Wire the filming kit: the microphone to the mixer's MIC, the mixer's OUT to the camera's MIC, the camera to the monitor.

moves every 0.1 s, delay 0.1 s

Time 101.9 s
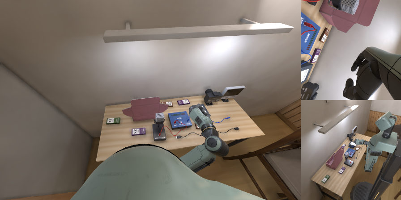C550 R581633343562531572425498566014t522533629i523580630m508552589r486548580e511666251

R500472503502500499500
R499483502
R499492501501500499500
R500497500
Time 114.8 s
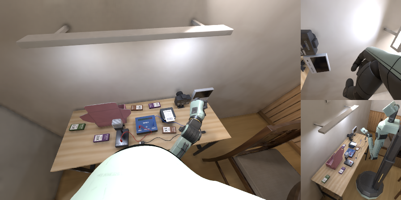C550 R586637349580547538488451586014t522533629i523580630m508552589r486548580e498667245

R503513504508512508500
R503512503508511508500
R504512503508511508500
R504513503508511508500
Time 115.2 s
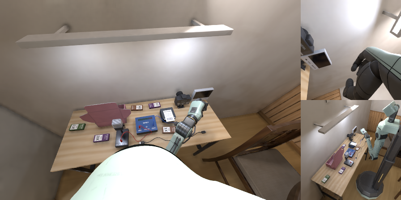C550 R587643350579553530510441580014t522533629i523580630m508552589r486548580e498667245

R504513503508512508500
R504514503508512508500
R504514504509512508500
R505515503510514508500
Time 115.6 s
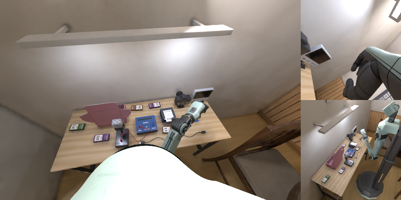C550 R589649351577560523531434569014t522533629i523580630m508552589r486548580e498667246

R505516504510515508500
R505517504511516509500
R505519504512517509500
R505521505514518509500
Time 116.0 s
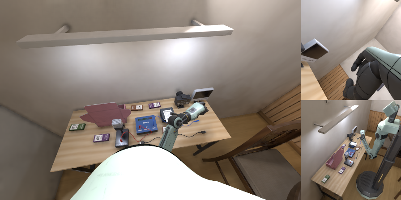C550 R591656352573567516553430548014t522533629i523580630m508552589r486548580e501667251

R505523505515520510500
R505523505515521510500
R505523505515521510500
R506524505515522509500
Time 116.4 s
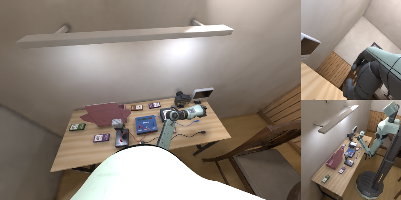C550 R593666354567574511572432514014t522533629i523580630m508552589r486548580e504665261

R505524505515522509500
R505524505515522509500
R505524505516522510500
R505524505515522510500
